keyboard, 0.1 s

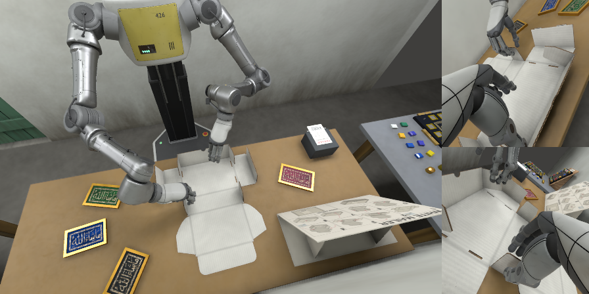R -152 805 290, 8 100 2, 97 -8 23, 27, tips 15 28 134, 25 70 135, 6 72 136, -11 72 131. L -18 766 505, 1 100 4, 32 -4 95, 104, tips 9 10 133, 24 -110 136, 6 -113 135, -12 -113 131. Base. Camera 877, 0 83 55, 100 0 0

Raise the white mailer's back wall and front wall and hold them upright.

R> f2 x3 thumb 0 -2 -1 ring 0 -3 0 L> a2 f10 w5 q3
